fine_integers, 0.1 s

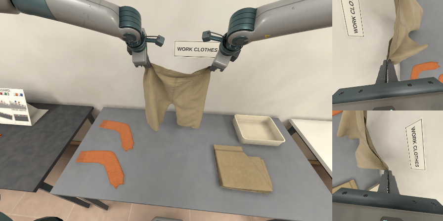R 732 -157 1370, 65 0 -76, 71 -36 60, 3. L 733 157 1369, 65 -1 -76, -76 -11 -65, 4. Base. Head 6 45. Camera 139 8 1658, 70 7 -71, 10 -100 0
73189,-15673,136962,21695,14875,8004,320,73310,15676,136948,-19225,17245,-7160,410,0,0,0,991,7801

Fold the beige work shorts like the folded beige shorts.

73190,-16001,137020,21726,15164,7694,490,73262,15945,137039,-17724,18806,-6364,631,-1,1,-2,985,7808
